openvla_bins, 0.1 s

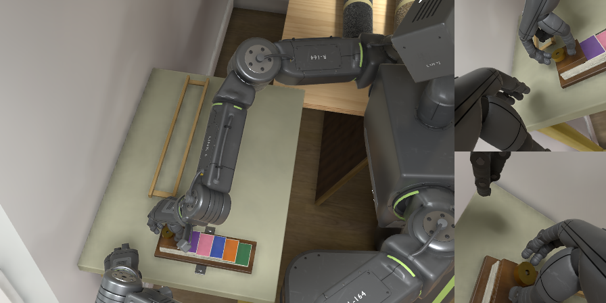R -130 177 1196, -1 60 80, -87 -40 28, 35, tips 13 15 104, 20 63 105, 5 63 105, -8 34 54, -18 32 48. L -186 251 1097, -2 54 84, 17 83 -53, 81, tips 13 10 103, 18 -89 104, 3 -90 105, -11 -90 102, -24 -88 86. Base. Camera 1117, 1 -60 -80

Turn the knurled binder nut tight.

128 128 128 129 107 100 109 128 129 128 128 128 128 128 128 128 128 128 128 128 128 128 128 128 128 128 128 128 255 128 128 128 128 128 128 128 128 128 128 128 128 128 128 128 128 128 128
